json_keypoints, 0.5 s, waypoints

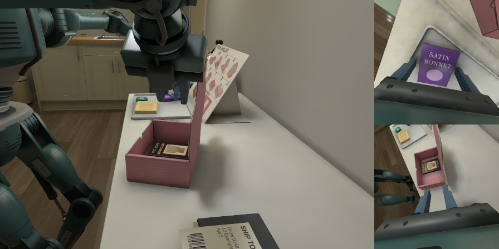R 579 -224 1056, -3 64 -77, 100 0 -3, 30. L 407 552 823, -1 0 -100, 64 -77 -1, 96. Base. Camera 667 -641 1179, -13 91 -39, 99 16 3
{"right": {"points": [582.4, -300.4, 1148.1, 553.9, -223.8, 1056.7, 604.3, -223.6, 1055.1]}, "left": {"points": [408.2, 552.0, 942.7, 444.3, 507.2, 822.4, 370.1, 596.6, 823.0]}, "base": [0.0, 0.0, 0.000]}

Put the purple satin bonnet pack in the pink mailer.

{"right": {"points": [582.2, -300.4, 1147.9, 553.7, -223.7, 1056.5, 604.1, -223.5, 1054.9]}, "left": {"points": [407.8, 550.4, 938.5, 443.5, 507.7, 818.0, 371.3, 594.8, 818.9]}, "base": [0.0, 0.1, 0.000]}
